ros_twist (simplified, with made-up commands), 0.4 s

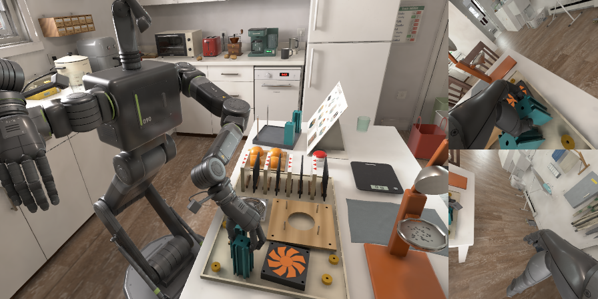R 276 -457 1159, 0 0 -100, 94 -35 0, 96, tips 15 -12 123, 21 106 124, 4 106 125, -13 107 122, -28 104 102. L 527 -154 863, 0 0 -100, -99 -11 0, 35, tips 15 -20 124, 24 -66 125, 7 -73 125, -10 -41 63, -21 -39 57. Base. Camera 818 -611 1452, -52 71 -47, 82 57 -6

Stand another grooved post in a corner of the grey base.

right_twist: {linear: {x: 0.000, y: 0.000, z: 0.000}, angular: {x: 0.00, y: 0.00, z: 0.00}}
right_gripper: {position: 0.096}
right_thumb: {thumb_x: 0.000, thumb_y: 0.000, thumb_z: 0.000}
right_index: {index_x: 0.000, index_y: 0.000, index_z: 0.000}
right_middle: {middle_x: 0.000, middle_y: 0.000, middle_z: 0.000}
right_ring: {ring_x: 0.000, ring_y: 0.000, ring_z: 0.000}
right_little: {little_x: 0.000, little_y: 0.000, little_z: 0.000}
left_twist: {linear: {x: 0.000, y: -0.001, z: 0.197}, angular: {x: 0.00, y: 0.00, z: 0.00}}
left_gripper: {position: 0.020}
left_thumb: {thumb_x: 0.002, thumb_y: -0.002, thumb_z: -0.001}
left_index: {index_x: -0.002, index_y: 0.002, index_z: 0.000}
left_middle: {middle_x: -0.001, middle_y: 0.003, middle_z: 0.001}
left_ring: {ring_x: 0.000, ring_y: 0.000, ring_z: -0.007}
left_little: {little_x: 0.002, little_y: -0.003, little_z: -0.006}
cmd_vel: {linear: {x: 0.000, y: 0.000}, angular: {z: 0.000}}
